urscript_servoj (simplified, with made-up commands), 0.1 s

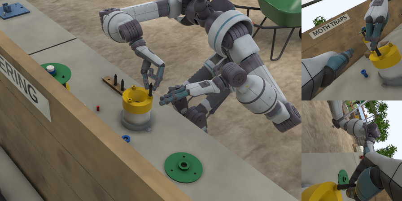R joints 121 7 -67 90 102 -60 -63, 666 336 212, 35 45 -82, -67 73 12, 1, tips 21 43 153, 24 73 155, 9 56 79. L joints 25 61 44 130 70 -71 12, 598 491 175, 40 -6 -91, -90 14 -41, 34, tips 72 -128 92, 37 -174 124, 6 -190 126. Torso joints 273. Camera 1360 1361 1159, -43 -63 -64, -86 51 8
right: servoj([2.1174, 0.1253, -1.1757, 1.5695, 1.7722, -1.0475, -1.1002])
right: rq_move(253)
right: set_thumb([0.021, 0.043, 0.153])
right: set_index([0.024, 0.073, 0.155])
right: set_middle([0.009, 0.056, 0.079])
left: servoj([0.4296, 1.0577, 0.7688, 2.2671, 1.2299, -1.2315, 0.2025])
left: rq_move(183)
left: set_thumb([0.072, -0.128, 0.092])
left: set_index([0.037, -0.174, 0.124])
left: set_middle([0.006, -0.190, 0.126])
set_torso([0.273])

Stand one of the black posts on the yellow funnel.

right: servoj([2.1188, 0.1244, -1.1794, 1.5686, 1.7693, -1.0510, -1.0999])
right: set_middle([0.009, 0.054, 0.079])
left: servoj([0.4298, 1.0583, 0.7677, 2.2667, 1.2296, -1.2308, 0.2029])
left: rq_move(182)
left: set_index([0.038, -0.177, 0.120])
left: set_middle([0.006, -0.189, 0.126])
